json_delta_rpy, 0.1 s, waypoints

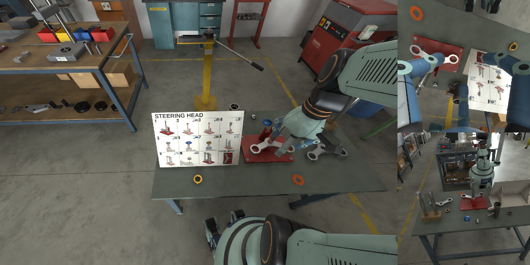R 216 -139 332, 0 0 -100, 45 90 0, 67, tips 0 -42 144, 36 21 144, -36 21 143. Base. Camera 44 193 734, 57 -14 -81, -24 -97 0

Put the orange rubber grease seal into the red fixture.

{"arm": {"position": {"x": -5.2, "y": -36.3, "z": -65.1}, "rotation": {"roll": 0.0, "pitch": -0.2, "yaw": -4.6}, "thumb": {"thumb_x": 0.0, "thumb_y": -0.2, "thumb_z": 0.7}, "index": {"index_x": 0.0, "index_y": -0.4, "index_z": -0.9}, "middle": {"middle_x": 0.2, "middle_y": 0.1, "middle_z": 0.4}}, "base": {"forward": -0.2, "left": -0.3, "turn_left": 0.0}}
